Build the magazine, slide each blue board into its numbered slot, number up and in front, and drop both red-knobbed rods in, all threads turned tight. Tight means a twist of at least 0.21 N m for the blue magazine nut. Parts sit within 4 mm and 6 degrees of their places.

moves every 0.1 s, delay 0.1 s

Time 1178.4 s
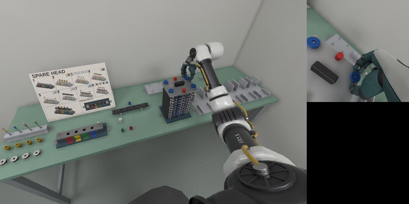C546 R551618414500600500455500589033t515522624i524571625m506571625r490541565l478539558e567597318 E472545

R499498498
Rl501500501
Rt500504500i499496500m500495500
hold
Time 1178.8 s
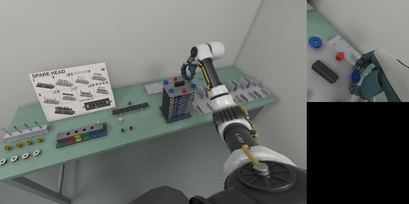C546 R552618414500600500454500589032t515523624i524570625m506570625r490540566l479539559e567596318 E472545

R499498498500501500500i500496500
Rt500503500i500496500m500495500
R499498498500501499500t500503500i500496500m500495500
Rt500503500i500496500m500501500
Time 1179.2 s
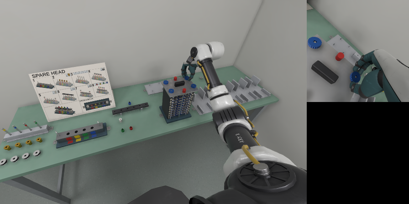C546 R551618414500600500455501589023t515527624i524566625m506565626r490540566l479539560e567597318 E472545

R499498498500501500500t500504499i500498499m500497498
Rt502519494i499492497m499490495r500500498l500500498
R500498498500502500500t503526491i498488496m499485494r500500497
R500498498501506500500l501500497
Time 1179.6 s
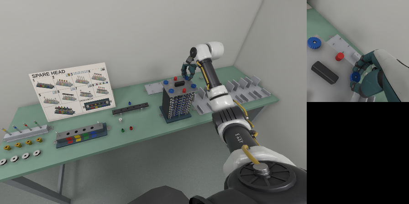C546 R551618414500600499456501590020t515529624i524564625m506564625r490540564l479539558e567597318 E472545

R499498498501511500500r500500497
R499498498500516500500t503525491i498488496r500500497l501501498
R500498498500520500500t504529488i498486495m500484493l500500498
R500498498500519499500t506532486i498485495m500482492r500500497l500500498
